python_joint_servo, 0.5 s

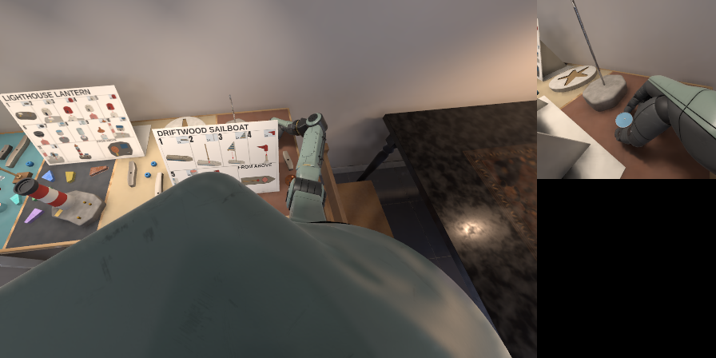R joints -39 36 51 55 -80 -29, 413 539 25, -68 16 -72, 23 97 0, 21, tips 20 28 149, 20 84 150, 8 53 90, -13 48 80. Torso joints 667. Base. Head 53 63. Camera 68 51 788, 28 37 -89, 80 -60 0
arm.servo_j([-0.677, 0.624, 0.888, 0.958, -1.403, -0.508])
arm.gripper.move(0.021)
arm.move_thumb(0.020, 0.028, 0.149)
arm.move_index(0.020, 0.084, 0.150)
arm.move_middle(0.008, 0.053, 0.090)
arm.move_ring(-0.013, 0.048, 0.080)
torso.move(0.667)
base.move(0.000, 0.000, 0.000)
head.move(0.925, 1.095)

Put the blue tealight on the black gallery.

arm.servo_j([-0.676, 0.624, 0.889, 0.958, -1.404, -0.508])
arm.gripper.move(0.003)
arm.move_thumb(0.020, 0.039, 0.147)
arm.move_index(0.021, 0.073, 0.148)
arm.move_middle(0.008, 0.052, 0.086)
arm.move_ring(-0.013, 0.048, 0.076)
